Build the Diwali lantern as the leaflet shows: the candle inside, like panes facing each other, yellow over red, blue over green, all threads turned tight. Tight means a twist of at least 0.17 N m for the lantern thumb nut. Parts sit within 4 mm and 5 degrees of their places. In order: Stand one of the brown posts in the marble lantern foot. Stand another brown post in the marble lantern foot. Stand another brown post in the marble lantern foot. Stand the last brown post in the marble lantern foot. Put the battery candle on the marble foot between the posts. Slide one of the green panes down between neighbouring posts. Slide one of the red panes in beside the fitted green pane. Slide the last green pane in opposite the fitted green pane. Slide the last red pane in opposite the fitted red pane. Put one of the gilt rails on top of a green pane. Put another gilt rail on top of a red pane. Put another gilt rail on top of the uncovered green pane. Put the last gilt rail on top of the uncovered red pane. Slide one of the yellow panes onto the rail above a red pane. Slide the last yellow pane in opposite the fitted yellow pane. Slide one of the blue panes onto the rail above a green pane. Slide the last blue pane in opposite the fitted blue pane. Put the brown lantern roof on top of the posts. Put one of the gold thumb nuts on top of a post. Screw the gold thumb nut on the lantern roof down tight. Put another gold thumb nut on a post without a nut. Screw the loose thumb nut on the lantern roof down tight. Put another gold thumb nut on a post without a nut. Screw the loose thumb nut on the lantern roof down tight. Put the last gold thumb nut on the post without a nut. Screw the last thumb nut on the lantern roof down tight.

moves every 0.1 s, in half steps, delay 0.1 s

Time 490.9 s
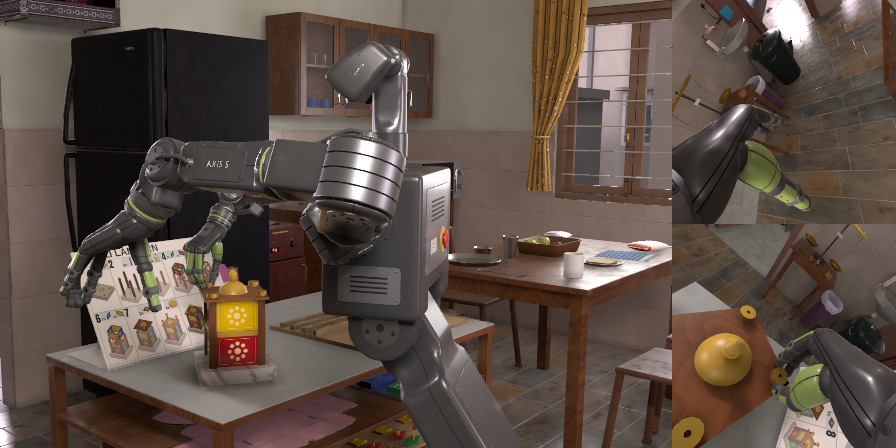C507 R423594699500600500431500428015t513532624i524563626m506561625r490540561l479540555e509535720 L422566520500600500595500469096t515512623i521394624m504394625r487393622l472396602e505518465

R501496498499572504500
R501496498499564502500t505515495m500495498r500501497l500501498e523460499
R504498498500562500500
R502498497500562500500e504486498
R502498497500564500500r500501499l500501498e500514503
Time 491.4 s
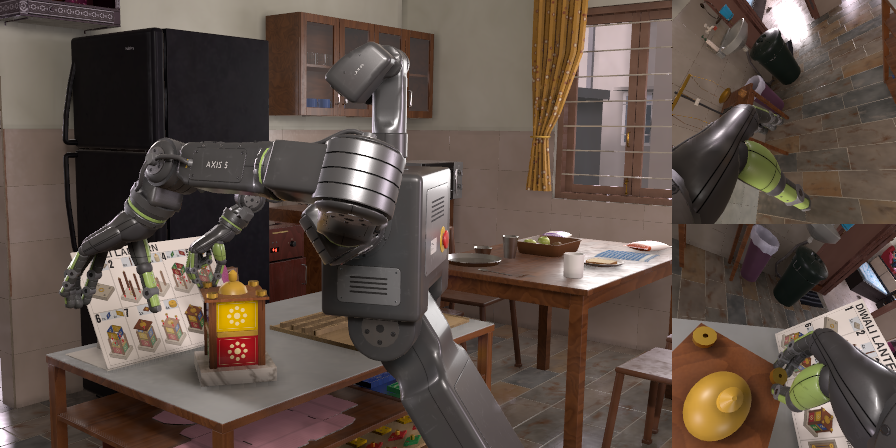C507 R423594698499600500401499484015t514532624i524563626m506561625r490541557l478540553e518526721 L422566520500600500595500469096t515512623i521394624m504394625r487393622l472396602e505518465

R503498500500564500500e495526504
R501498498500566500500e484528501
R501498498500580500500r499501499
R501498498501594498500
R501498498501604498500
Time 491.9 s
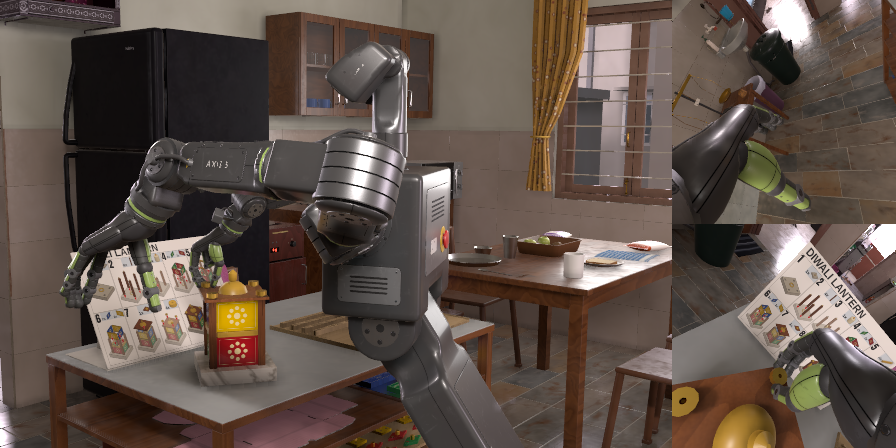C507 R424594698499600499413499549015t515532624i524563626m506561625r490542556l478541551e515530721 L422566520500600500595500469096t515512623i521394624m504394625r487393622l472396602e505518465

R500498500501612498500e403492460
R500498500501618498500
R500498500501618498500e404500445
R500498500501618498500
R503498500501618498500e419502439
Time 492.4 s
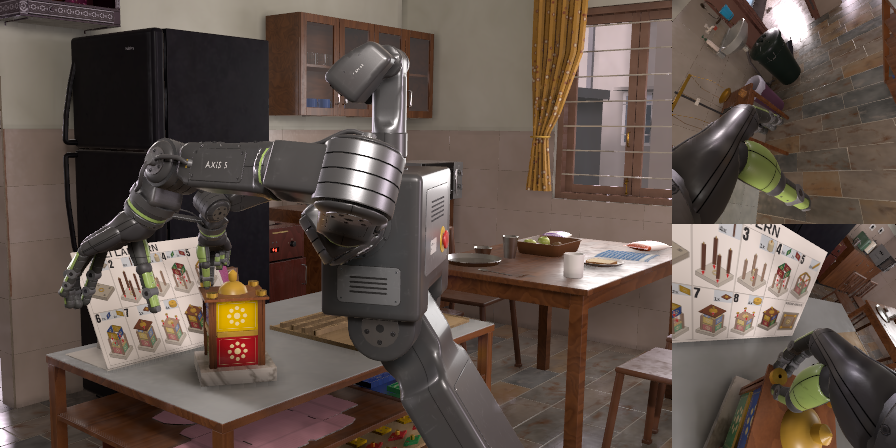C507 R423594698498600499499501600015t514531624i524563626m506561624r490542556l478541551e493529711 L422566519500600500595500469096t515512623i521394624m504394625r487393622l472396602e505518465

R503498500500618497500e426480432
R502498501500618497500e435486433
R503496500500588497500
R504496501498540499500
hold
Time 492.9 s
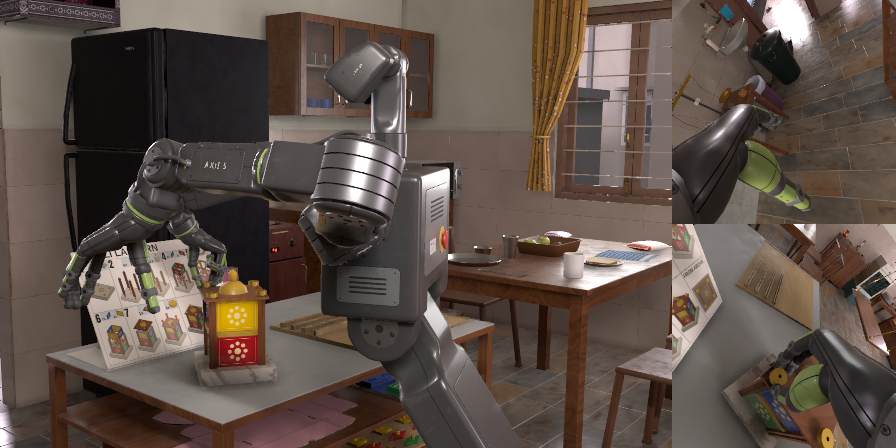C507 R423594697499600500579501561015t514531624i524563626m506561624r490542556l478541551e476528696 L422566519500600500595500469096t515512623i521394624m504394625r487393622l472396602e505518465

Rt505511497i498491497m500498499r500501500
hold
hold
hold
Rt503511497
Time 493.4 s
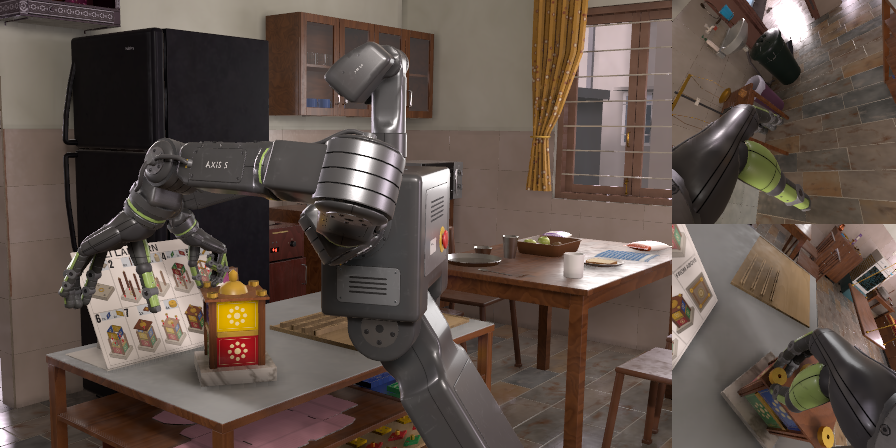C507 R423594698499600500580501560016t516531624i524563626m506561624r490543556l478541551e475529696 L422566519500600500595500469096t515512623i521394624m504394625r487393622l472396602e506518465

hold
hold
R503496500500490500500t502508498i499493498m500499499
R503496500500474500500t501502500i500498500m500499500
R503496502500446500500t500499500i500501500m500502500e518478516
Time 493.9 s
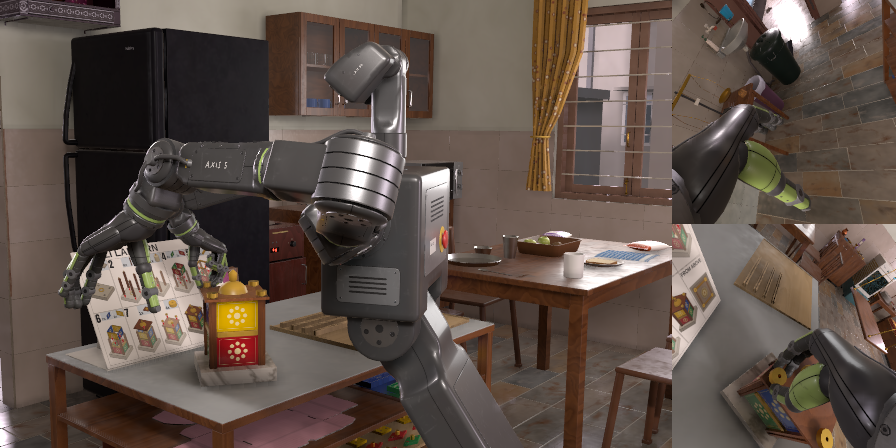C507 R423594697499600500577501564016t516530624i524563626m506561624r490543556l478541551e476529696 L422566519500600500595500469096t515512623i521394624m504394625r487393622l472396602e505518465

R505496504500420500500t500497500i500503500m500504501
R505498504500400500500t499495499i500506499m500506500
R503500502500388500500t499494499i499507499m500507500r500500503l501498503e562474547
R503498502499384502500t499496500i500504500r500498506l501498505
R503498500499382502500i500501500m500503501r501496505l500499504e585488554
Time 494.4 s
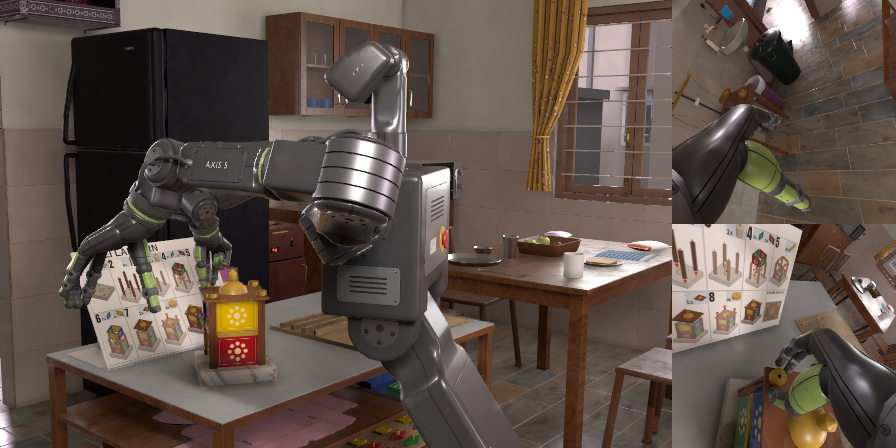C507 R423594698499600500501500600030t516524624i524570625m506567624r490543558l478540552e486522705 L422566519500600500595500469096t515512623i521394624m504394625r487393622l472396602e506518465

R503500500500384500500r500498505l500499505
R503500500500388500500r500501503e596522552
R503498502500396500500r500501503l501500504
R502498504499402502500r500500502l501500502
R500496503497412500500
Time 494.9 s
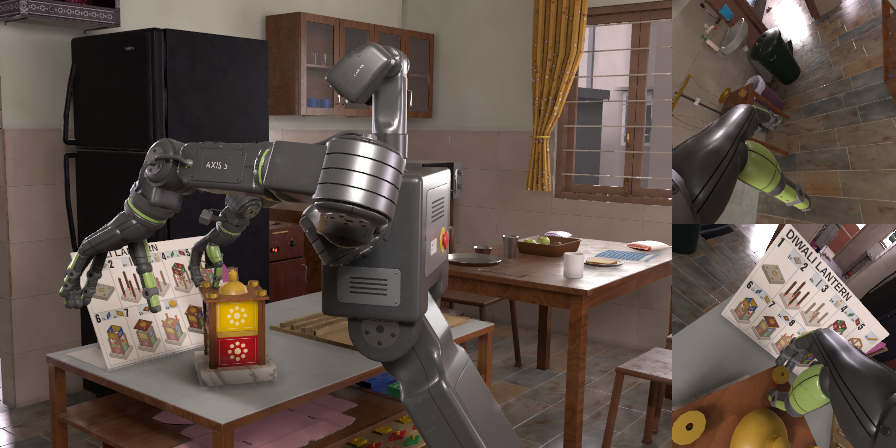C507 R424594698500600500414499551032t515523624i524570625m506569625r490541564l479539559e510524718 L422566519500600500595500469096t515512623i521394624m504394625r487393622l472396602e505519465

R500498503497424500500r500499501
R500498503499432502500
R500498503499434502500
R499498502500434500500
R500498503500434500500e495534504
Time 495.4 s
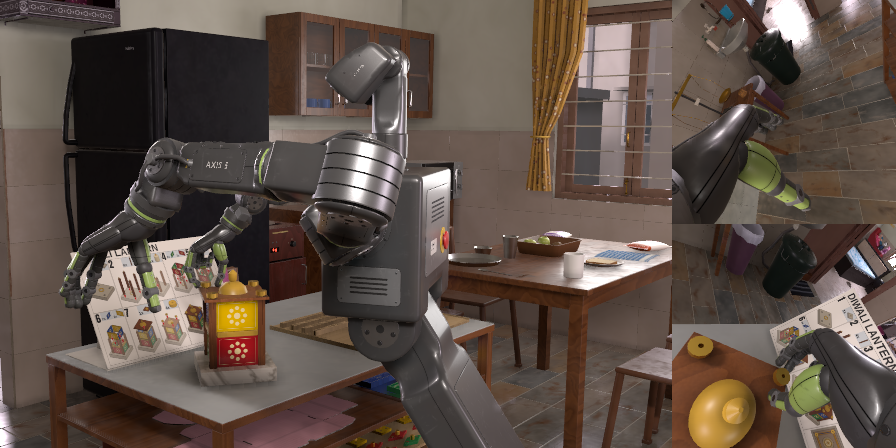C507 R424593698499600500401499484032t515523624i524570625m506569626r490540566l479539560e519529722 L422566519500600500595500469096t515512623i521394624m504394625r487393622l472396602e505519465

R502498501500434500500
R502500501500432500500
R500498500500422500500
R500498500500412500500
R500498500499400502500
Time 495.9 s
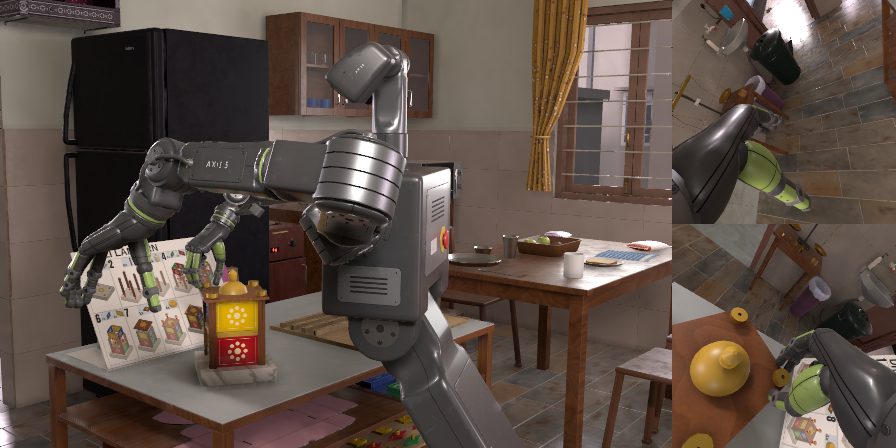C507 R423593699500600500433500426032t515523624i524570625m506569626r490540566l479539560e513536721 L422566520500600500595500469096t515512623i521394624m504394625r487393622l472396602e505518465

R501500498500390500500e398512456
R501500498500384500500
R501498498502382501500
R501498498503390500500
R501496498503404500500e415498423
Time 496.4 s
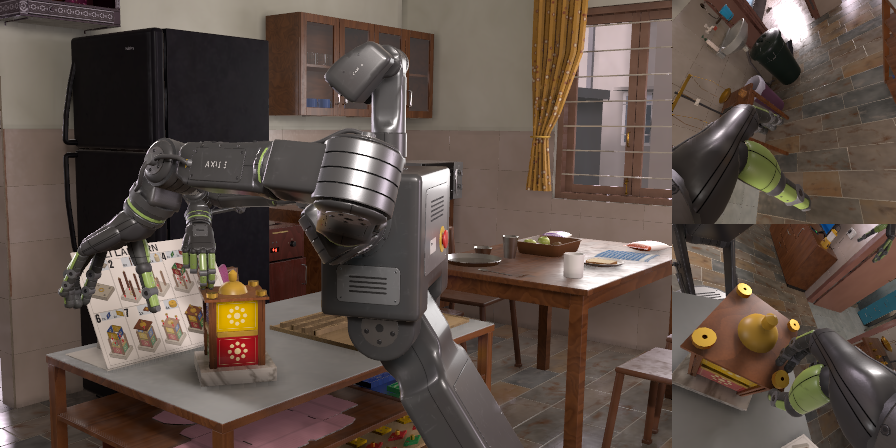C507 R423594698498600499530499404032t515523624i524570625m506569626r490540566l479539560e487541708 L422566520500600500595500469096t515512623i521394624m504394625r487393622l472396602e505518465

R504498498502416497500
R503498502504442498500e458488452 Le500498500
hold
R504496505503494500500
hold
